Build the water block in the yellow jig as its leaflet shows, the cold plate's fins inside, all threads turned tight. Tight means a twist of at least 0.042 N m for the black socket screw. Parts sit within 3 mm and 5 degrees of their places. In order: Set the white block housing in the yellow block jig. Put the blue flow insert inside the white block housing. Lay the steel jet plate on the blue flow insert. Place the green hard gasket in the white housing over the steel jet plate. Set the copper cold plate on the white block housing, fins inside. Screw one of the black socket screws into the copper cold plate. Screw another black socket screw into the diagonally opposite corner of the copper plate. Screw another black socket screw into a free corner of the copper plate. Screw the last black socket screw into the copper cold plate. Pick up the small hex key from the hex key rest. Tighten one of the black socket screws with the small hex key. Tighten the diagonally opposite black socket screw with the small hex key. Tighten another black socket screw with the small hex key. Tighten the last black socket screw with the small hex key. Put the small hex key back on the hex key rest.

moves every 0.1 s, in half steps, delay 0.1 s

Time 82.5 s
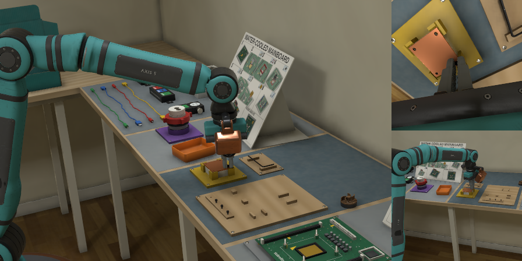C520 R508682663500600500600500494005

R498496500500650500500
R497496499500650500500
R497496499500638500500
R497496500500618500500
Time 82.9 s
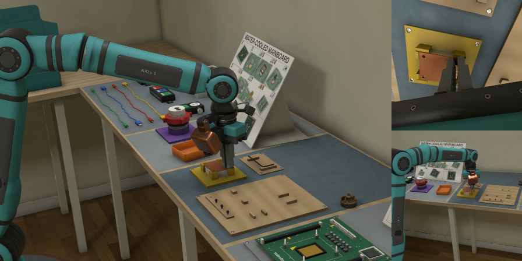C520 R508682663500600500565500424005

R497496500500568500500
R497496501500508500510
R498496499500446500507
R496496499500398500500
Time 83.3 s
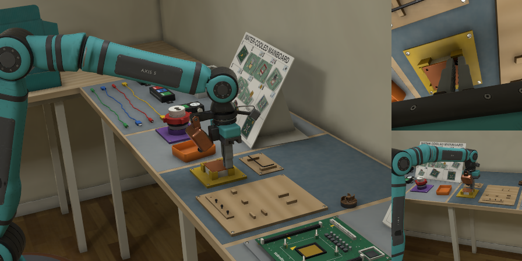C520 R508682663500600499535499406015

R498498499500370500500
R497498501500356500500
R497498500500352500500
R497496500500352500500
